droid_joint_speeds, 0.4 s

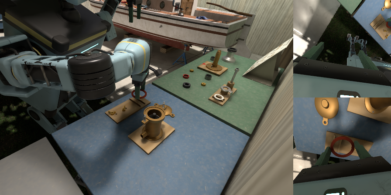R joints 127 11 -97 104 -80 82 -90, 410 21 105, -1 1 -100, 2 -100 -1, 74. L joints 44 118 29 123 -39 108 -135, 253 350 367, 0 0 -100, 0 -100 0, 110. Torso joints 407. Base. Camera 605 -567 536, -21 77 -60, 95 30 5

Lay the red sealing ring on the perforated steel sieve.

[0.19, 0.36, 0.17, -0.15, 0.21, 0.30, -0.68, 0.42, 0.00, 0.00, 0.00, 0.00, 0.00, 0.00, 0.00, 0.00, 0.001, 0.000, 0.000, 0.000]
